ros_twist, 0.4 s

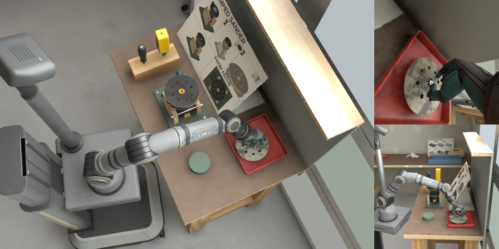R 624 11 32, -2 -25 -97, 100 -7 0, 10, tips 14 24 91, 15 55 91, 5 37 63. Base. Camera 290 -395 1586, 6 32 -95, 99 -16 1

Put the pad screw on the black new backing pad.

twist: {linear: {x: 0.000, y: 0.001, z: -0.021}, angular: {x: 0.00, y: 0.00, z: 0.00}}
gripper: {position: 0.010}
thumb: {thumb_x: 0.000, thumb_y: 0.000, thumb_z: 0.000}
index: {index_x: 0.000, index_y: 0.000, index_z: 0.000}
middle: {middle_x: 0.000, middle_y: 0.000, middle_z: 0.000}
cmd_vel: {linear: {x: 0.000, y: 0.000}, angular: {z: 0.000}}
